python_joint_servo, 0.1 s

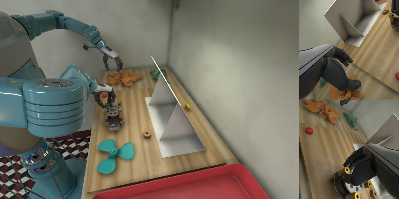R joints 91 17 -107 120 37 -68 83, 388 35 111, 0 0 -100, 82 57 0, 18, tips 15 29 124, 24 62 125, 6 62 124. L joints 100 84 -106 128 65 -46 30, 429 310 167, 0 0 -100, -92 39 0, 53, tips 15 -13 124, 24 -80 125, 6 -81 125. Torso joints 318. Base. Camera 482 -544 547, 16 79 -60, 98 -20 1
right.servo_j([1.580, 0.301, -1.870, 2.096, 0.648, -1.189, 1.443])
right.gripper.move(0.018)
right.move_thumb(0.015, 0.029, 0.124)
right.move_index(0.024, 0.062, 0.125)
right.move_middle(0.006, 0.062, 0.124)
left.servo_j([1.749, 1.460, -1.842, 2.226, 1.139, -0.809, 0.523])
left.gripper.move(0.053)
left.move_thumb(0.015, -0.013, 0.124)
left.move_index(0.024, -0.080, 0.125)
left.move_middle(0.006, -0.081, 0.125)
torso.move(0.318)
base.move(0.000, 0.000, 0.000)

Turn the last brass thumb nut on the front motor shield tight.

right.servo_j([1.686, 0.366, -1.961, 2.026, 0.841, -0.769, 0.963])
right.gripper.move(0.020)
right.move_index(0.024, 0.063, 0.125)
right.move_middle(0.006, 0.063, 0.124)
left.servo_j([1.747, 1.459, -1.843, 2.224, 1.138, -0.807, 0.522])
left.move_index(0.024, -0.081, 0.125)
left.move_middle(0.006, -0.080, 0.125)
